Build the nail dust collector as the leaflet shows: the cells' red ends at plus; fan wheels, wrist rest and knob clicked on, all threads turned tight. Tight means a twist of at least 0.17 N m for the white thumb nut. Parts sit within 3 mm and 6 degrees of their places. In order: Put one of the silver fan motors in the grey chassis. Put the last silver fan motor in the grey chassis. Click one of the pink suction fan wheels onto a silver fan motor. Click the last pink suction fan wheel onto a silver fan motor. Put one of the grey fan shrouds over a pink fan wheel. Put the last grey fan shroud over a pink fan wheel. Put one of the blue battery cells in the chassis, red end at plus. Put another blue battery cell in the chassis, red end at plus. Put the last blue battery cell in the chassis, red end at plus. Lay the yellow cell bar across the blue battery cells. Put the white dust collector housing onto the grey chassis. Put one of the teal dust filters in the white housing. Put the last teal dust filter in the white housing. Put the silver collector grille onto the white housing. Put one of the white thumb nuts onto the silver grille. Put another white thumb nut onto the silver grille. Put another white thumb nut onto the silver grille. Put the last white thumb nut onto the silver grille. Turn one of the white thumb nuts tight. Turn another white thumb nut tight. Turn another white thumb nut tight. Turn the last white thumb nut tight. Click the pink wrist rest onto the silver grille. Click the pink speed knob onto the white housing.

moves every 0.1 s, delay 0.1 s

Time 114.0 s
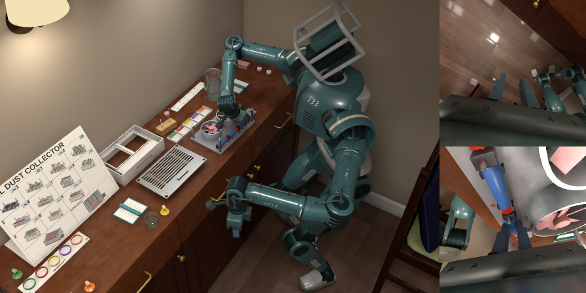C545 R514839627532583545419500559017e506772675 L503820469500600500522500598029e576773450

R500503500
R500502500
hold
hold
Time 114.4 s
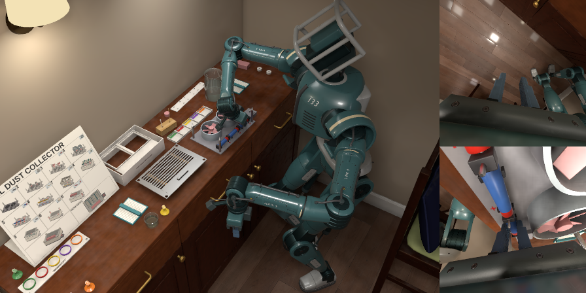C545 R514840627533583545419500559017e506773674 L503820469499600500522500598029e576773450

R500502500499500501510
R500502500499500501508
hold
hold
hold
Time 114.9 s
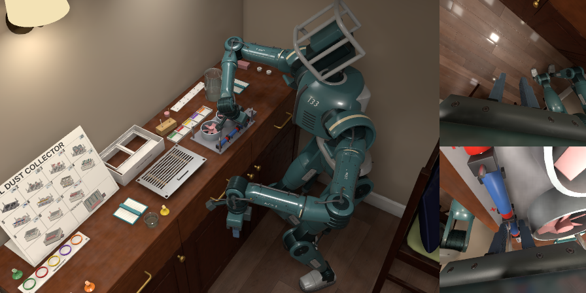C545 R514841627532583545419500559025e506773675 L503821469500600500522500598029e576773451

hold
R500493500
R500484500
R500471500e502484504 Le500501500
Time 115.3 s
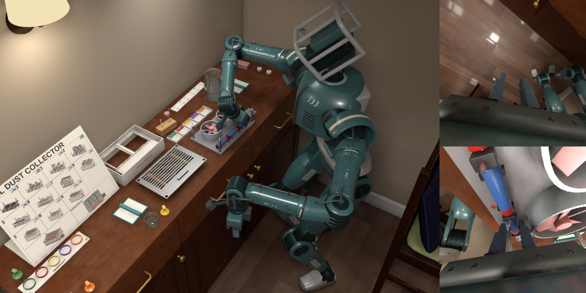C545 R514839627532583545419500559025e506773675 L503820469500600500522500598029e576773451

R499463500498502501503e505472507
R495466501491509508500e517475524
R491476502483516515500e531486540
R486484505480523522500
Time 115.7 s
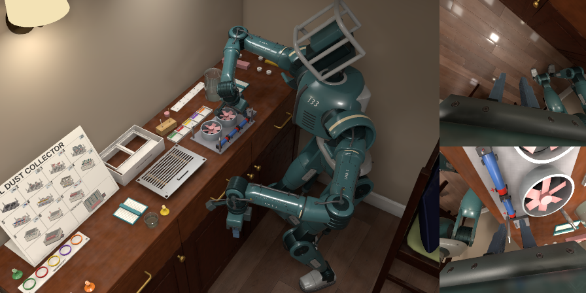C545 R513825627528590534425499566028e510764680 L503821468500600500522500598029e576773451

R481487507481529525500
R478489511487536521500
R478490516493541514500
R478493519497544507500
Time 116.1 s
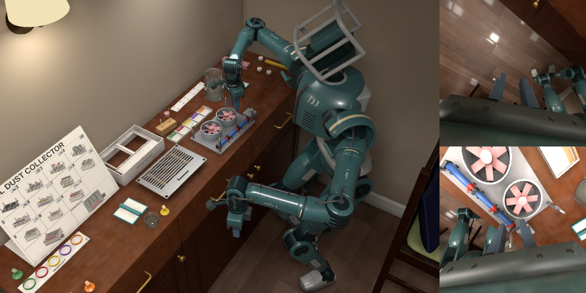C545 R505820631504600504464498593028e528764699 L503820469499600500522500598029e576773451

R478494520500545502500
R479495520500546498500
R479495520500546497500
R481496519500543498500e504498502
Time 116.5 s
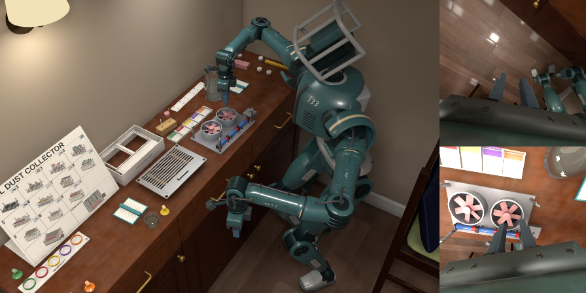C545 R495817640503600501532498595028e535766703 L503821469500600500522500598029e576773451

R483496517500538500500e504498502
R487497512501528501500e503499502
R492498508502517502500e501498500
R496499504502508502500e500500500
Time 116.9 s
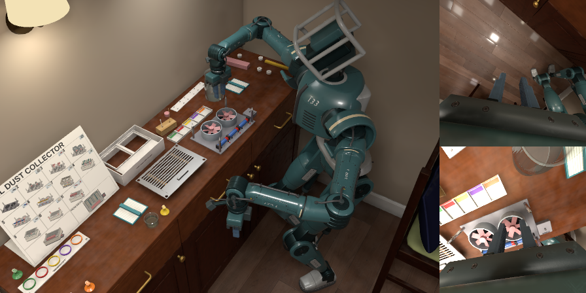C545 R489816646503600501574498568028e536765704 L503821469500600500522500598029e576773451

hold
hold
hold
B500501498
B501502491
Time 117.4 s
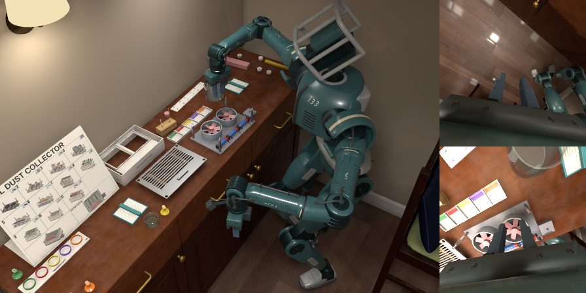C545 R488816647501600502577498564028e536765704 L503820469500600500522500598029e576773451

B501503482
B502505473
B502507464
B503509456
